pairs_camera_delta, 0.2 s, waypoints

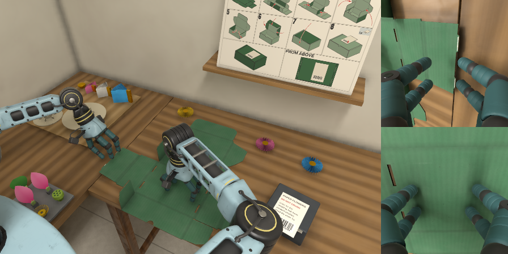R -26 196 890, 3 75 66, -89 -29 37, 73, tips 18 -44 131, 19 45 131, -19 39 131, -19 -44 131. L -281 86 971, 42 80 43, -78 8 61, 35, tips 19 26 131, 19 -25 131, -19 -25 131, -19 26 131. Base. Camera 1509, -3 -75 -66

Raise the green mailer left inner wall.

R: position x=+1 y=+9 z=+7 rotation rx=+0.1 ry=-0.1 rz=+0.0 grip=-1 thumb thumb_x=+0 thumb_y=+0 thumb_z=+1 index index_x=+0 index_y=-1 index_z=+0 middle middle_x=+0 middle_y=+5 middle_z=+1 ring ring_x=+0 ring_y=-1 ring_z=+0 | L: position x=-1 y=+19 z=+19 rotation rx=+0.0 ry=-0.2 rz=+0.2 grip=+1 thumb thumb_x=+0 thumb_y=+0 thumb_z=+0 index index_x=+0 index_y=+0 index_z=+0 middle middle_x=+0 middle_y=+0 middle_z=+0 ring ring_x=+0 ring_y=+0 ring_z=+0 | base forward=+0 left=+0 turn_left=+0.0
